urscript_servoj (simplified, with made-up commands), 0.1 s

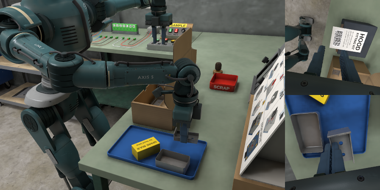R joints 82 23 -87 57 83 -86 -153, 600 -187 74, 0 -1 -100, -12 99 -1, 1. L joints 92 73 -77 128 -80 102 -33, 336 287 211, 0 0 -100, 100 1 0, 30. Torso joints 432. Base. Camera 775 -797 549, -39 79 -46, 91 42 -5
right: servoj([1.4269, 0.4100, -1.5178, 0.9947, 1.4548, -1.4965, -2.6771])
right: rq_move(252)
left: servoj([1.6057, 1.2783, -1.3362, 2.2417, -1.3894, 1.7730, -0.5793])
left: rq_move(186)
set_torso([0.432])
set_base([0.000, 0.000, 0.0000])

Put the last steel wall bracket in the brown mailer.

right: servoj([1.4884, 0.5239, -1.5098, 1.1070, 1.4907, -1.5588, -2.5332])
right: rq_move(255)
left: servoj([1.6103, 1.2768, -1.3331, 2.2413, -1.3841, 1.7782, -0.5771])
set_torso([0.430])
